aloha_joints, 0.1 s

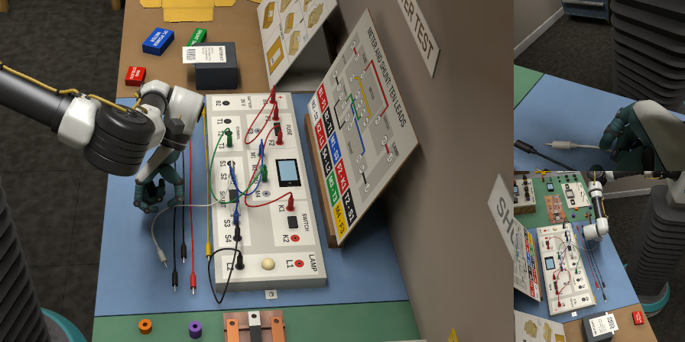R joints -28 74 106 87 -103 -86, 131 -512 64, -44 -45 -78, -45 86 -24, 8, tips 18 30 106, 18 64 107, 6 43 74, -10 40 67, -21 39 60. Torso joints 462. Base. Camera -770 -922 1131, 70 17 -69, 27 -96 3
[-0.482, 1.295, 1.845, 1.513, -1.792, -1.502, 0.09, 0.018, 0.030, 0.106, 0.018, 0.064, 0.107, 0.006, 0.043, 0.074, -0.010, 0.040, 0.067, -0.021, 0.039, 0.060, 0.462, 0.000, 0.000, 0.000]

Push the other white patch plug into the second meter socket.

[-0.556, 1.287, 1.839, 1.514, -1.772, -1.674, 0.09, 0.018, 0.030, 0.106, 0.017, 0.065, 0.107, 0.006, 0.044, 0.075, -0.010, 0.040, 0.067, -0.021, 0.039, 0.060, 0.462, 0.000, 0.000, 0.000]
